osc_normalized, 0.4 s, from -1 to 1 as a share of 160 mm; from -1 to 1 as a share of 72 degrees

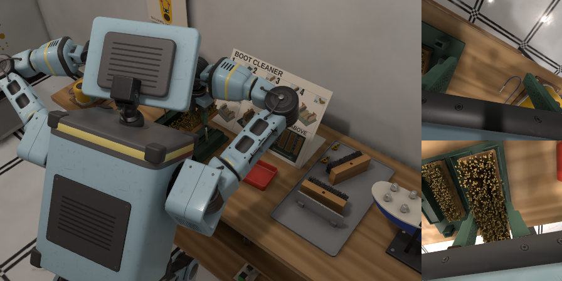R 436 -55 924, 1 0 -100, -26 -96 0, 43. L 358 281 947, -1 0 -100, 0 100 0, 110. Base. Camera -525 -587 1955, 62 31 -72, 43 -90 -3

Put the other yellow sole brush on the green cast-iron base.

[0.160, 0.268, -0.375, 0.001, 0.005, -0.007, 0.39, 0.000, 0.000, 0.000, 0.000, 0.000, 0.000, -1.00, 0.000, 0.000, 0.000]
